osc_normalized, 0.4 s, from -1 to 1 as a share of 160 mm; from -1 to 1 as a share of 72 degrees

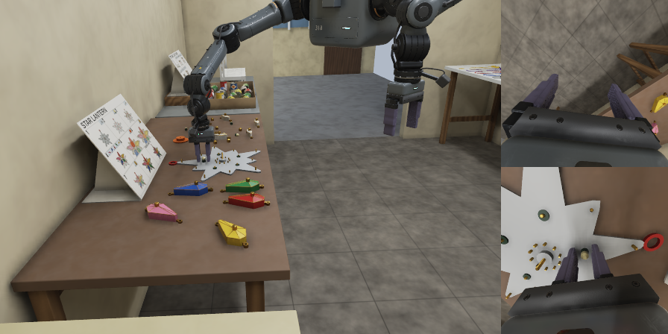R 562 -216 22, 0 0 -100, 82 -57 0, 28. L 300 450 244, 0 0 -100, 100 0 0, 94. Base. Camera 1183 987 545, -53 -75 -39, -81 59 -4

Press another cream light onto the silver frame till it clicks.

[-0.003, -0.005, 0.088, 0.000, 0.000, 0.000, 0.40, 0.000, 0.000, 0.000, 0.000, 0.000, 0.000, -1.00, 0.000, 0.000, 0.000]
